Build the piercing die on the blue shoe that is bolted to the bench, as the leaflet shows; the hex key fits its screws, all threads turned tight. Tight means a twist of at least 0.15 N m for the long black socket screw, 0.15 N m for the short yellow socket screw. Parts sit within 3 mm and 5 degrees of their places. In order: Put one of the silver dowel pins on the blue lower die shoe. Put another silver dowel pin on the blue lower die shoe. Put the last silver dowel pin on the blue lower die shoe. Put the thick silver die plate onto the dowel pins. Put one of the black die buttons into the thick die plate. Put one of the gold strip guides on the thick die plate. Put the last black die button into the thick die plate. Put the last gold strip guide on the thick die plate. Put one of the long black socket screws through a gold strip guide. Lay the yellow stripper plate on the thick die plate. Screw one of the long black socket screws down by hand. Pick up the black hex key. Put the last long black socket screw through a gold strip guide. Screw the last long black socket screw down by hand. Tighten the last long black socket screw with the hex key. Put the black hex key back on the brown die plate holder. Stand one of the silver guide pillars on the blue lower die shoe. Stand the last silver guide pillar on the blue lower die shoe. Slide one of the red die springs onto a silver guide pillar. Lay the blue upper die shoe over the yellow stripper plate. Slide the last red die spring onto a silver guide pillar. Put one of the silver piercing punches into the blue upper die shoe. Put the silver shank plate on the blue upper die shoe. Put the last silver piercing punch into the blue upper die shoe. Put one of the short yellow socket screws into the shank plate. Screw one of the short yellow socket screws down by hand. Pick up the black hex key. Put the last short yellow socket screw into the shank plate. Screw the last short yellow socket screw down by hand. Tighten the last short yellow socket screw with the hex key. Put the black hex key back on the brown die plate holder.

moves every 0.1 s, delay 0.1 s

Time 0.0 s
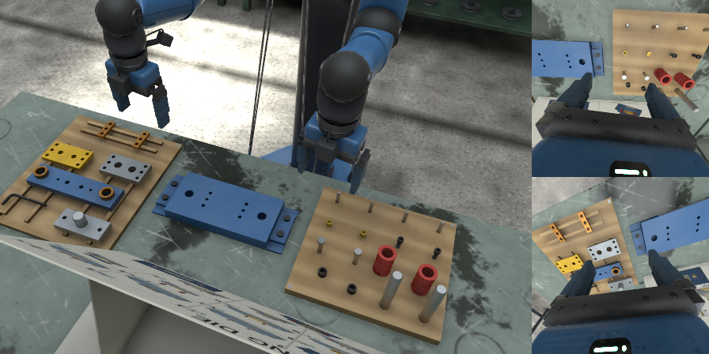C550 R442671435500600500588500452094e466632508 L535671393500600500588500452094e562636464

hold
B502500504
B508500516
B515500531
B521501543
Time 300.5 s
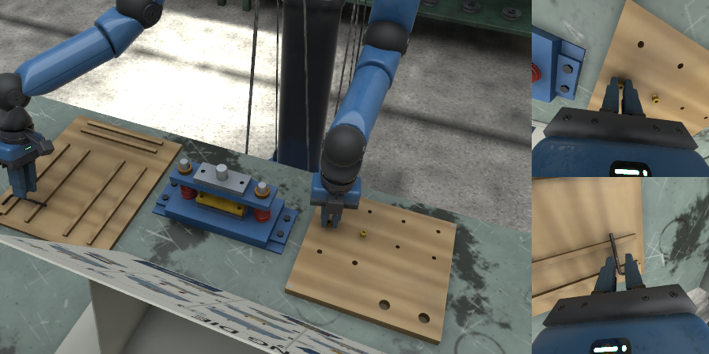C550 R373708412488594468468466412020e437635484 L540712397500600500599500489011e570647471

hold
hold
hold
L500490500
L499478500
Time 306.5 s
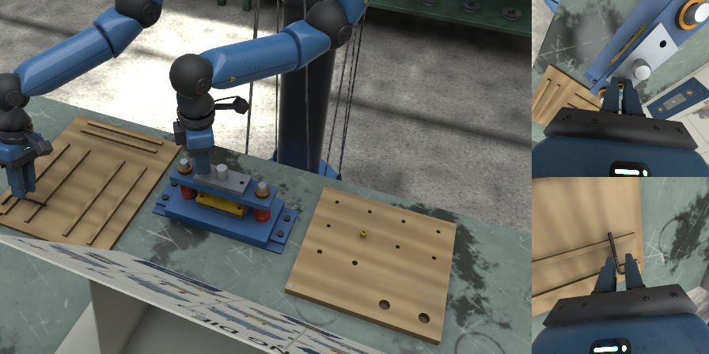C550 R373707412488594468467466412020e437635484 L474687413500600500511500401011e537633462

L500500501499549500500
L500500501499550500500
L500500501500550500500
L500500501500549500500
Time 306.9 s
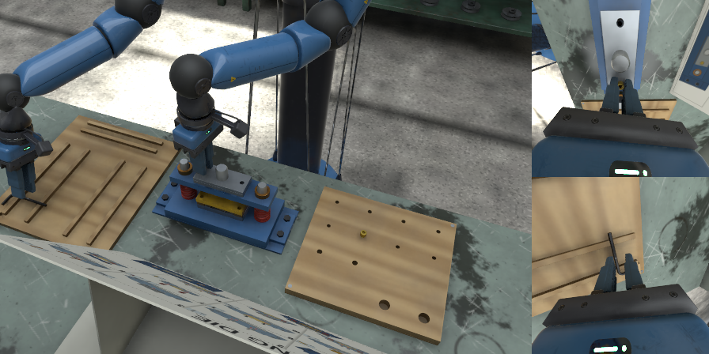C550 R373708412488594468467466412020e437635484 L474687413500600500439500420011e537633462

L500500501500549500500
L500500501500550500500
L500500501500549500500
L501500501499549500500
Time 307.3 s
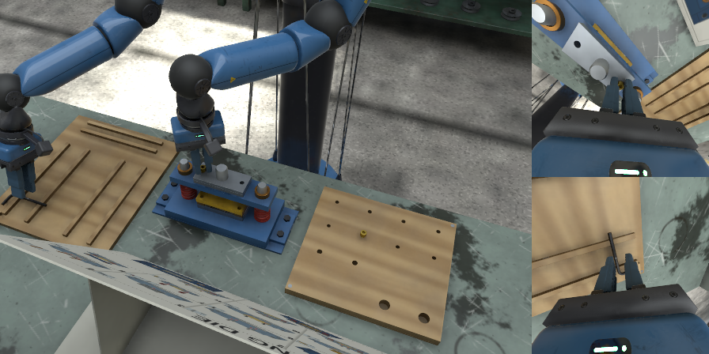C550 R373708412488594468467466412020e437635484 L473687413500600500401500484011e537632462

L501500501499550500500
L501500501500546500500
L501500501500528500500
hold
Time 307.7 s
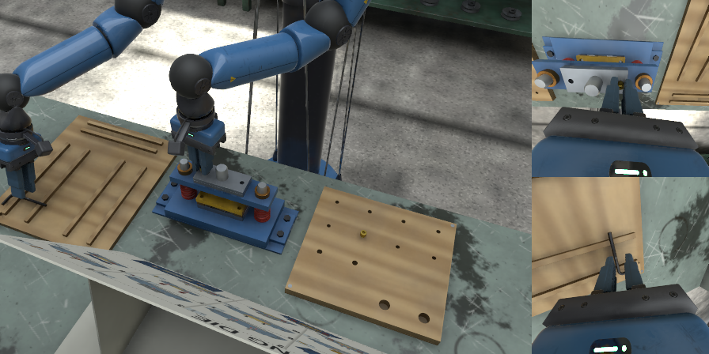C550 R373708412488594468467466412020e437635484 L473687413499600500416500555011e537633462

hold
L501500501500500499500
hold
hold
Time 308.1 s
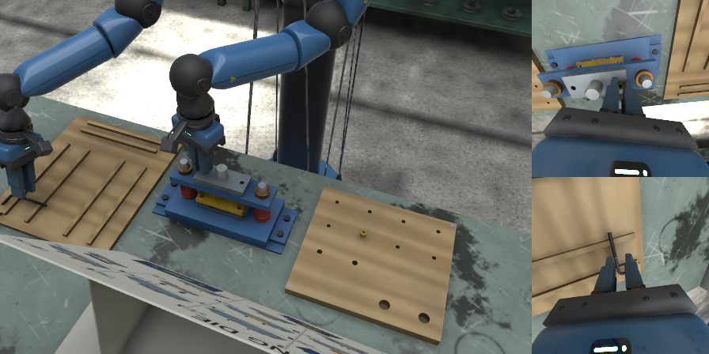C550 R373708412488594468467466412020e437635484 L473687413500600499421500562011e537633462

L501500501501500500510
L501500501501499500508
L501500501500499500500
hold
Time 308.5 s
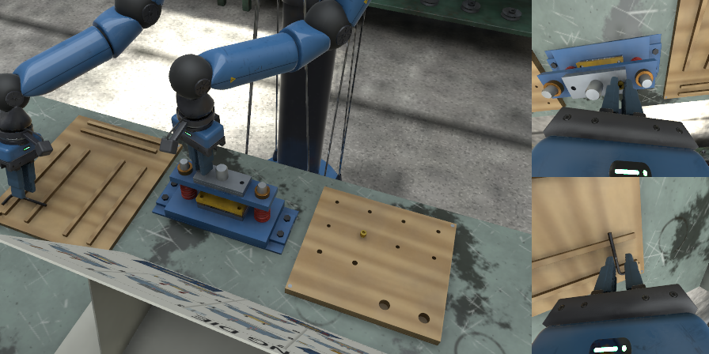C550 R373708412488594468467466412020e437635484 L473687413500600500422500562011e537632462

L500499500500496500500
L500499500500477500500
L500500500500456500500
L500500500500447500500
